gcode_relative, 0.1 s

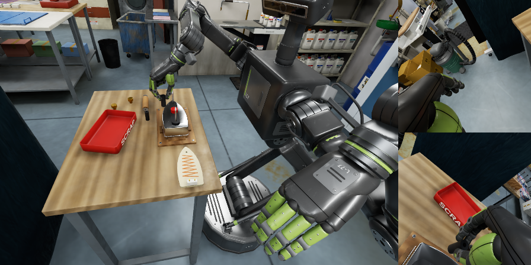R 441 -46 1032, 0 -1 -100, 100 -1 0, 10, tips 15 33 125, 23 57 125, 6 58 126, -10 42 56, -22 42 51. L 269 479 1099, 1 0 -100, -97 -26 -1, 96, tips 15 12 123, 21 -106 124, 4 -106 125, -13 -107 122, -28 -104 102. Base. Camera 462 596 1406, -20 -73 -65, -98 20 6

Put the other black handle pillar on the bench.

T1 G91 G1 X15.2 Y-8.1 Z-14.5 A-0.3 B-0.1 C0.0 S0.0
T1 M100 (thumb) 0.2 0.9 -1.0
T1 M100 (ring) 0.5 1.5 -0.7
T2 G91 G1 X0.6 Y0.0 Z-0.1
